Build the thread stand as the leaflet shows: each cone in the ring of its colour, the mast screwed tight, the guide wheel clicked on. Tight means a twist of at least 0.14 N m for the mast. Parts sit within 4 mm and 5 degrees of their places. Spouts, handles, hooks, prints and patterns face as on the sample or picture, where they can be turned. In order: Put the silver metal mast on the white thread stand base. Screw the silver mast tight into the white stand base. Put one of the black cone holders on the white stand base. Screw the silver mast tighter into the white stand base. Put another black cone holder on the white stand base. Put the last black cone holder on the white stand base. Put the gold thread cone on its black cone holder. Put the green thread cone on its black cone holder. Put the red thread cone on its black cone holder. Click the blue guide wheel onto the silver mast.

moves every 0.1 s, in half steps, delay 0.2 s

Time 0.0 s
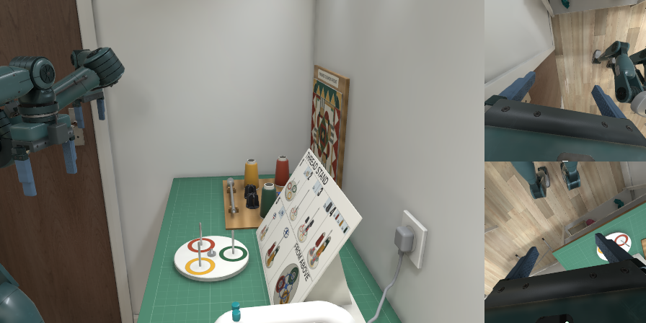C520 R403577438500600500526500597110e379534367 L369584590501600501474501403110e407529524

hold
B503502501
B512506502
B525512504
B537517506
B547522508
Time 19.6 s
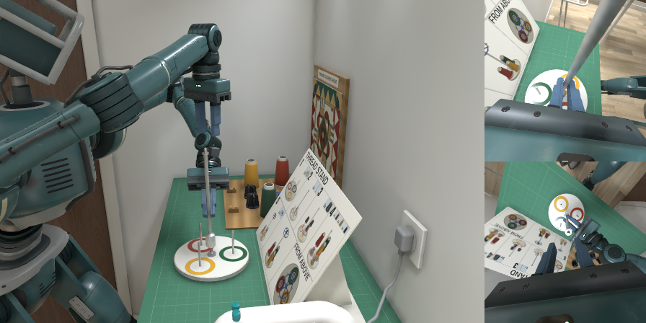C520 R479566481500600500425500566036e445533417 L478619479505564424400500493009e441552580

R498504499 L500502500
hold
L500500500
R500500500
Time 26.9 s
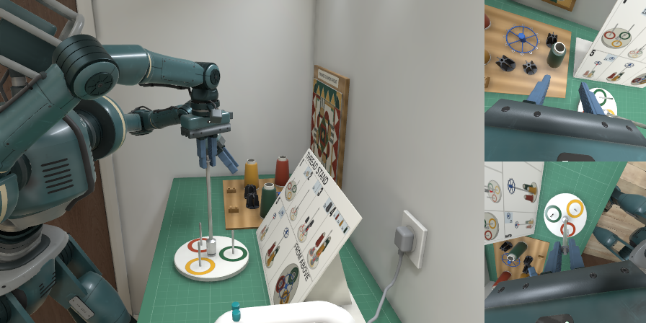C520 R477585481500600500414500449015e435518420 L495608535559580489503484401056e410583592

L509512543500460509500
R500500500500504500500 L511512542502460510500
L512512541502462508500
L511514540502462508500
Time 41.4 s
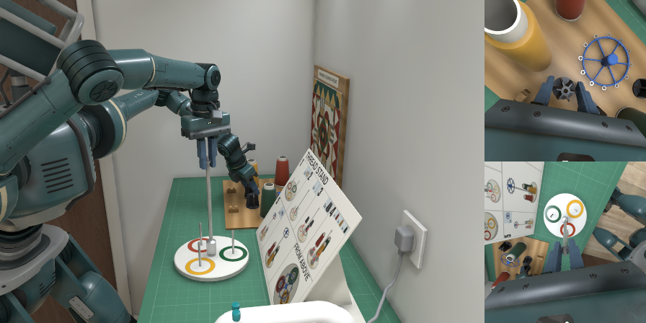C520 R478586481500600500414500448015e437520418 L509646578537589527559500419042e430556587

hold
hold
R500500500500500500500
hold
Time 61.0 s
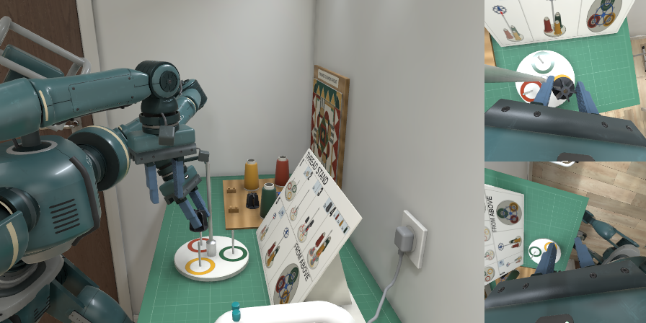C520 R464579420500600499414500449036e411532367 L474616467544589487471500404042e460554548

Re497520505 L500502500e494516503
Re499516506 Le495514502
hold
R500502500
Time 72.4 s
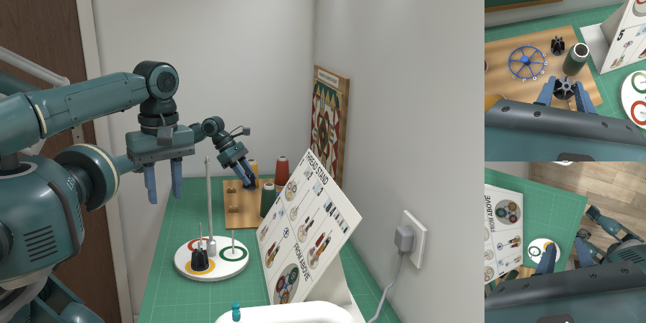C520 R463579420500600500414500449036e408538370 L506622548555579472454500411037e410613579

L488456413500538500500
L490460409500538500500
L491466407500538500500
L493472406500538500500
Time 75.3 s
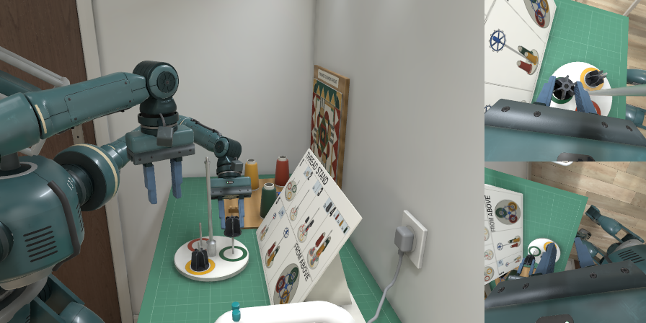C520 R463579420500600500414500449036e408538370 L493629479506578438400501491037e436578566

L500548500
L500532500
L500516500
hold
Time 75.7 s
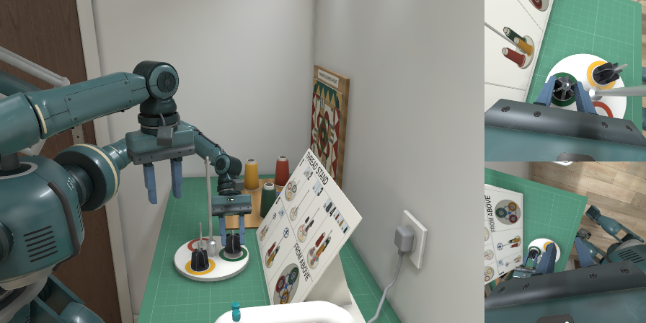C520 R463579420500600500414500449036e408538370 L493641479506578438400501491037e438581566

hold
L500500500499500502513
hold
L500500500
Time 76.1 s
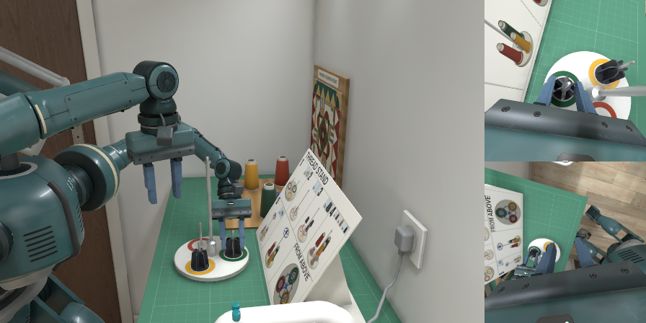C520 R463579420500600500414500449036e408538370 L493643479506578438400501491037e439581566

hold
L499498502
L499490506
L499480515
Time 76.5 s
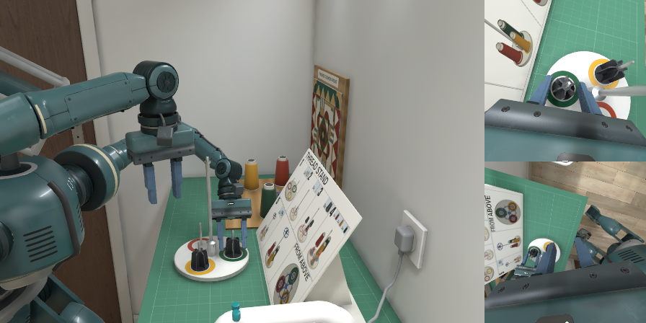C520 R463579420500600500414500449036e408538370 L493643479506578437400500491050e439581566

L502458529500496500500
L508440544502490501500
L517428548503480504500
L526426548505472504506
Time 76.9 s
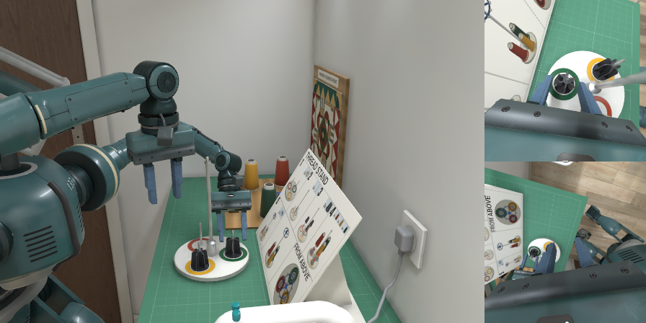C520 R463579420500600500414500449036e408538370 L493637484507578438401500489050e436582568

L529434542506466507500
L530442539507464508500
L531448537506462507500
L533452538506462507500
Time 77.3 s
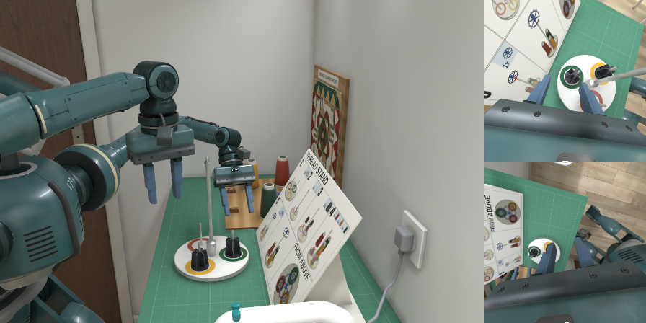C520 R463579420500600500414500449036e408538370 L498622493516580442405497469056e430581571

L534454540506462507500
L534456540506464505500
L535456543506464505500
L536460546506464507500
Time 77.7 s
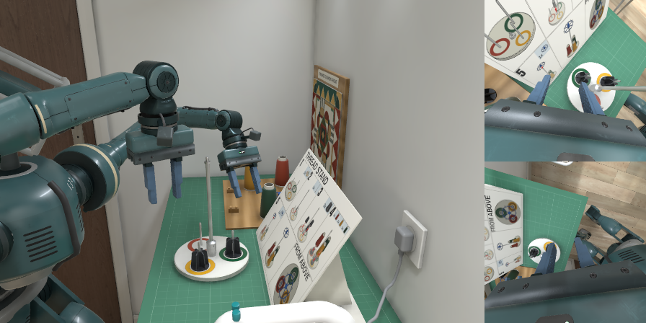C520 R463579420500600500414500449036e408538370 L505612501526583452417494445056e429576570

L538466547506464507500
L540470552506462507500
L539478554506462507500
L538484555506464507500
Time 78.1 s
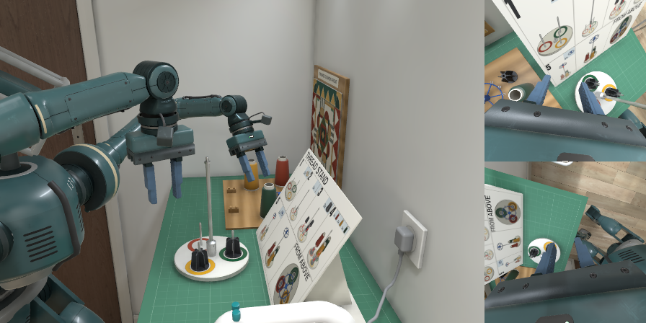C520 R463579420500600500414500449036e408538370 L513604511533587463435493425056e429570568

L537496557508464506500
L536506559508462506500
L535516556506462507500
L534524556506464507500
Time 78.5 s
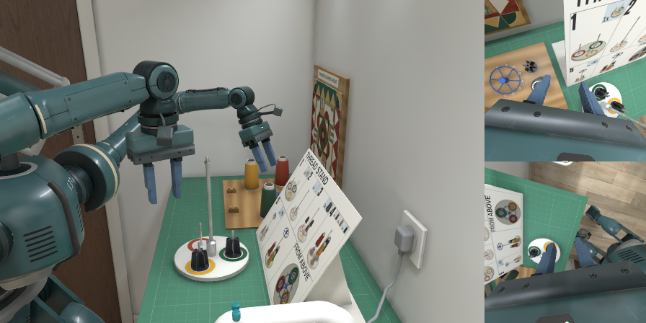C520 R463579420500600500414500449036e408538370 L520602523537590476457494410056e431565564

L529534551506464507500
L525542550506464505500
L523552544506464505500
L523560540506464507500
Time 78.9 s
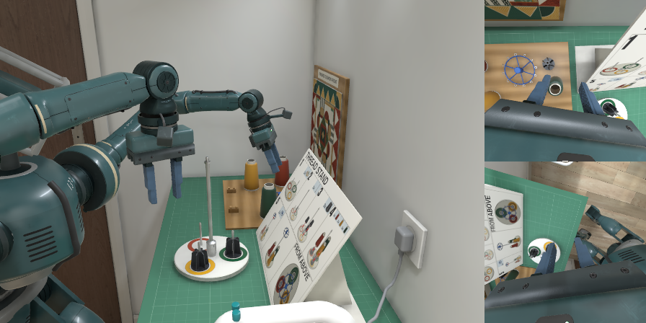C520 R463579420500600500414500449036e408538370 L527607534536593490483495402056e434563560

L523570535506468507500
L522570528505476504500
L517558519502486501500
L512536508500494500500
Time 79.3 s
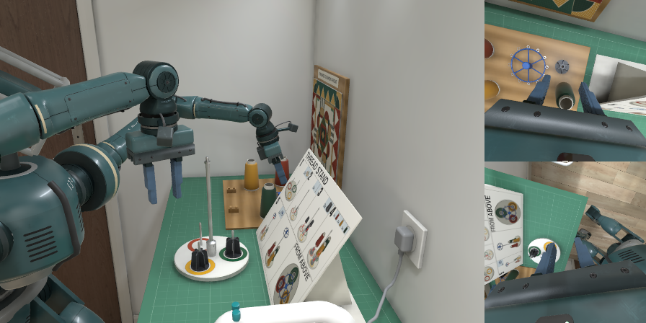C520 R463579420500600500414500449036e408538370 L532621542533594502507499400056e440564557

L507520503
L504510500
hold
hold
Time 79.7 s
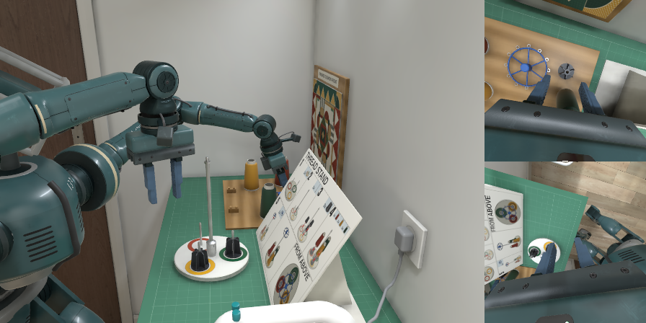C520 R463579420500600500414500449036e408538370 L534628544532595504512500401056e443567556

hold
L503510499501500498500
L508522497500500496500
L514540498501500494500
L519552498502500492500
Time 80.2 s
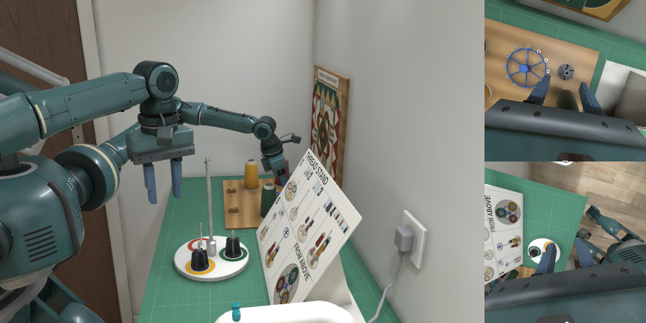C520 R463579420500600500414500449036e408538370 L535629544533594504512500401056e443567555

L521558499
L521554499
L517540501
L513528501501502498478
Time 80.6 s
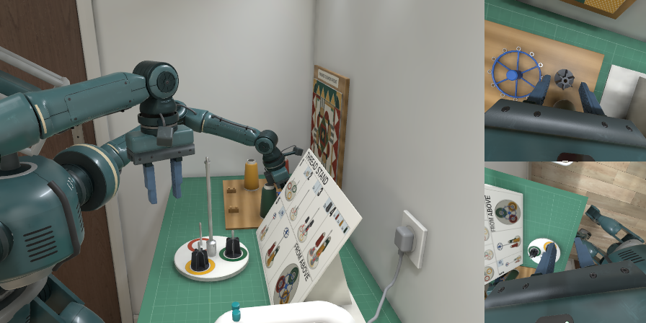C520 R463579420500600500414500449036e408538370 L539640543537593505512500401056e446571555

L506514501
L503506499
L500502500
hold
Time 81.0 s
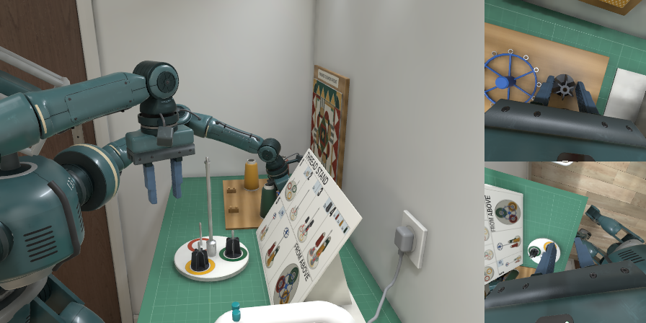C520 R463579420500600500414500449036e408538370 L541645543537593505511500401038e449574553

hold
L500490500
L500476500
L500448500
L498424499
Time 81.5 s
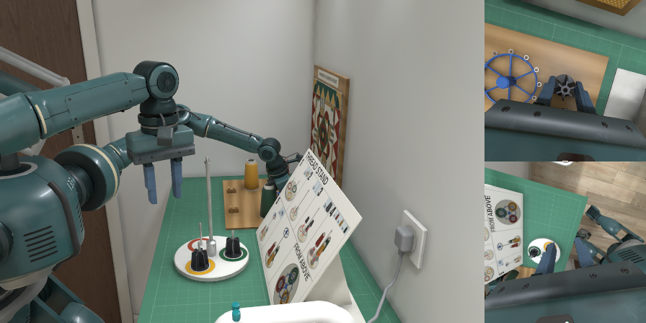C520 R463579420500600500414500449036e408538370 L541644544537593505511501401037e449573553

L495406496500504500500
L493396492500510500500
L484396488499514502500
L471402482499518502500
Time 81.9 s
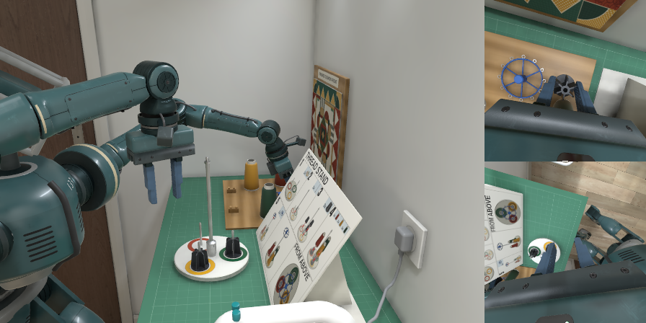C520 R463579420500600500414500449036e408538370 L540628543538593504509500400037e446569553

L456414472500522500500
L439428465500524500500
L423450457500522500500
L414468448500522500500
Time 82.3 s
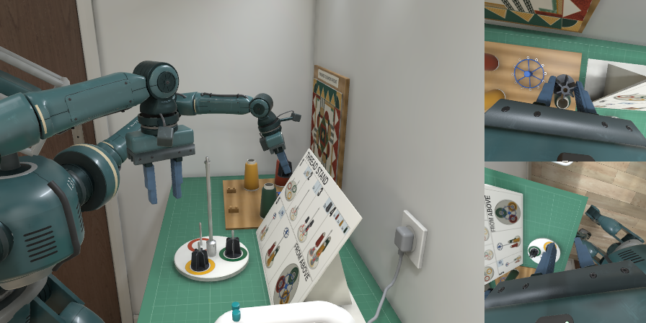C520 R463579420500600500414500449036e408538370 L533608538538593498495500400037e440563555

L409486444499522502500
L411498440499524502500
L412506439499524502500
L411510436499522502500
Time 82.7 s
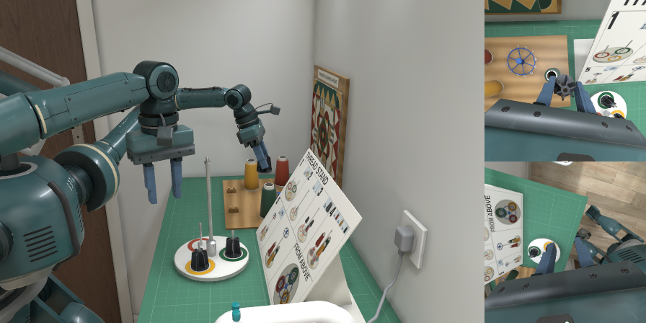C520 R463579420500600500414500449036e408538370 L515602528537593492479500402037e429562563

L413514435499522502500
L417518432499522502500
L418522430499524502500
L420524431499522502500
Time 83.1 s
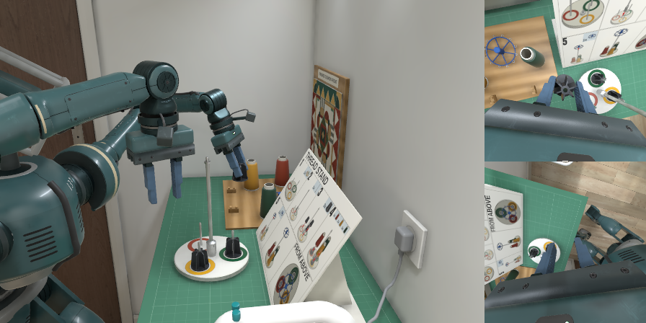C520 R463579420500600500414500449036e408538370 L497604514535593486463501407037e422566569

L422528430499522502500
L424532431499522502500
L436542439497516501500
L451548450498510499500
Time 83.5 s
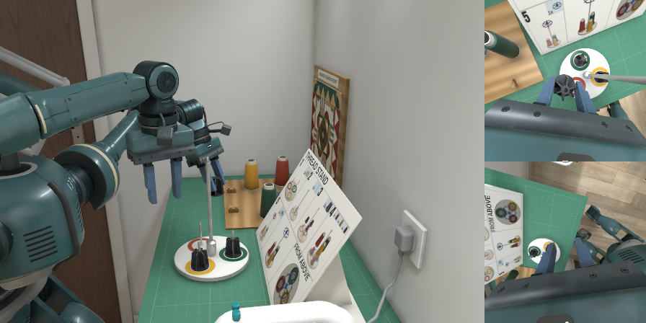C520 R463579420500600500414500449036e408538370 L480609500532593481449501414037e419568571

L469544468500506500500
L484532483499504502500
L494518495
L498512499
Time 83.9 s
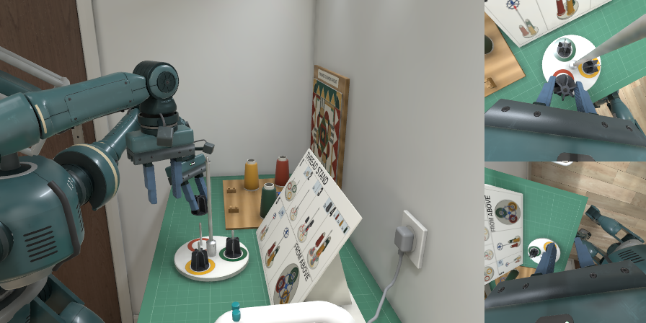C520 R463579420500600500414500449036e408538370 L471618491531593479443501418037e420566570

hold
L502504501
hold
hold
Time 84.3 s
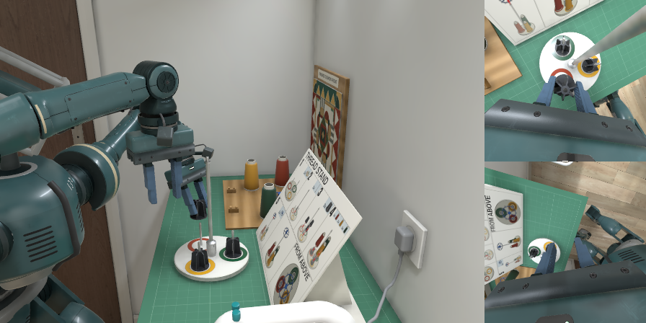C520 R463579420500600500414500449036e408538370 L471620491530593478443500418037e421567570

hold
L500508500
L502518501
L502528501
L504532502
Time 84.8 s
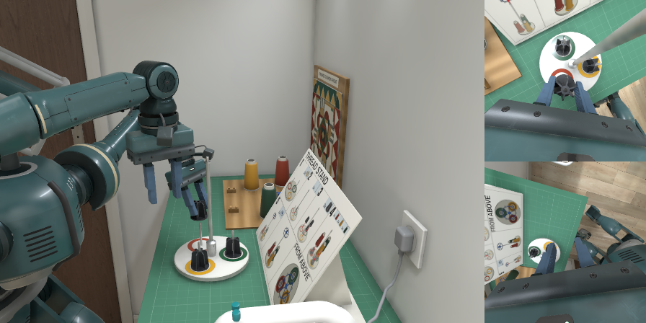C520 R463579420500600500414500449036e408538370 L471622491530593478443500418037e421568570

L502544501e512520503
L500558500
L498566499
L498564499
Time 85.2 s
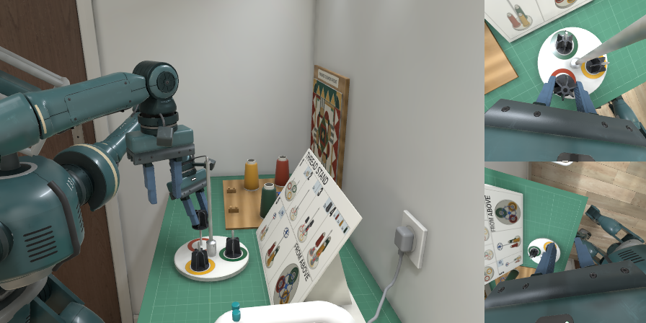C520 R463579420500600500414500449036e408538370 L472630491530593479443500418037e423570571

L498552499
L500536500
L498518499
hold
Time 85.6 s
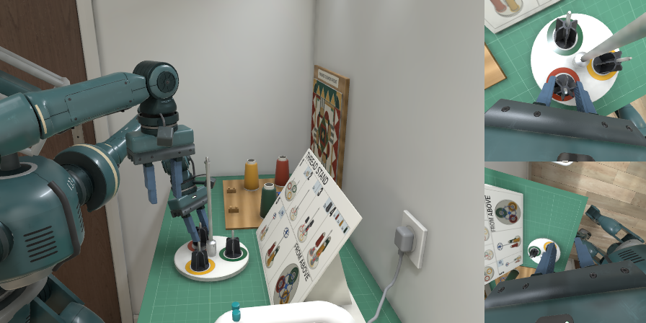C520 R463579420500600500414500449036e408538370 L472642491530593479443500418037e426573570

hold
L500500500500502500513
hold
hold
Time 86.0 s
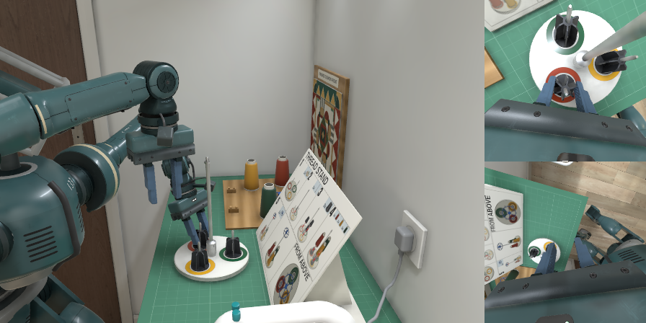C520 R463579420500600500414500449036e408538370 L472643491531593479443500418038e427573570

hold
L500498500
L496488503
L492474507500498500500
L487452514500496500500
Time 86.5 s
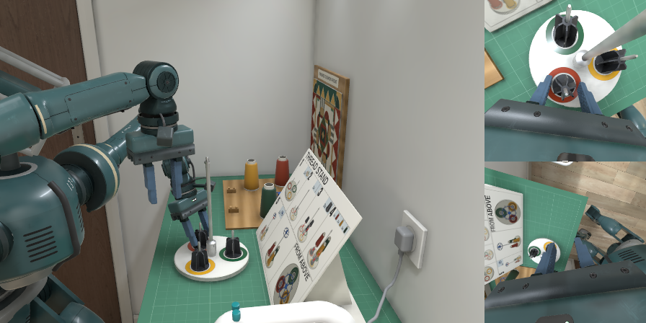C520 R463579420500600500414500449036e408538370 L472643491531593479442500418050e427573570

L484432524500494500500
L490418540500484500500
L499416553501474498518
L510424562501466498500
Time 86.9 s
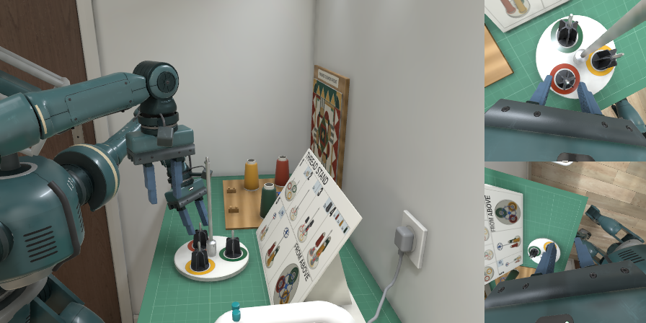C520 R463579420500600500414500449036e408538370 L469634494531593479444500417050e421577574

L517436568501462498500
L525446574501460498500
L529452575501460498500
L532458577501460498500
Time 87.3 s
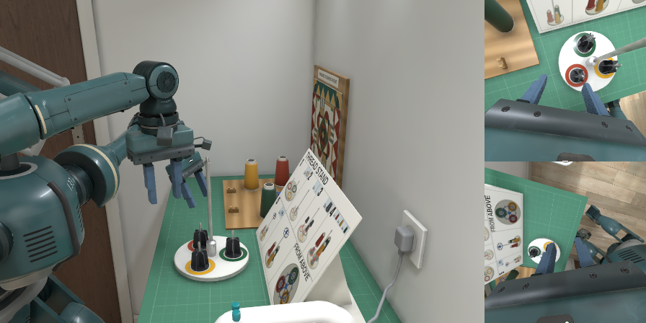C520 R463579420500600500414500449036e408538370 L470618506536592486463500407068e416586578

L535462581501460498500
L535468581501462498500
L535470581501462498500
L536474583504460497500
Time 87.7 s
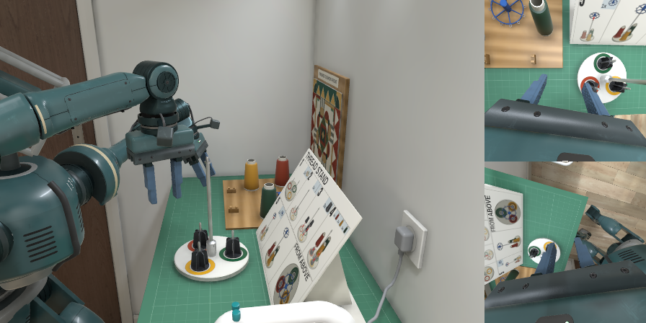C520 R463579420500600500414500449036e408538370 L476609522539592496490501401068e416592579

L536476583504460497500
L535480585501460498500
L536482583501462498500
L535486585502462496500e501488498
